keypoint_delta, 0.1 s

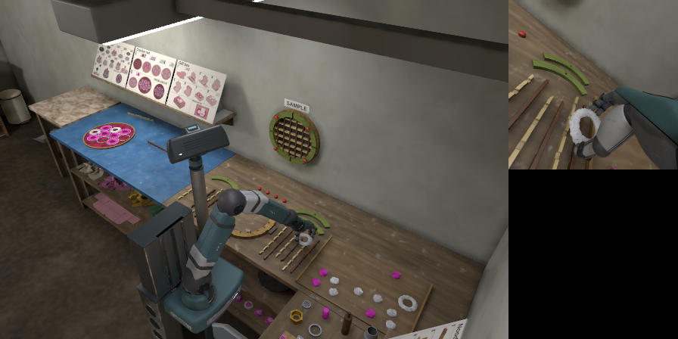R 224 1294 1220, 1 100 0, 82 -1 57, 66, tips 15 7 124, 24 88 126, 7 88 125. Base. Camera 1393, -1 59 81, 100 1 0

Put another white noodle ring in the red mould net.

R478499509512500506485502493t500510500i500496500m500494499 B500500500
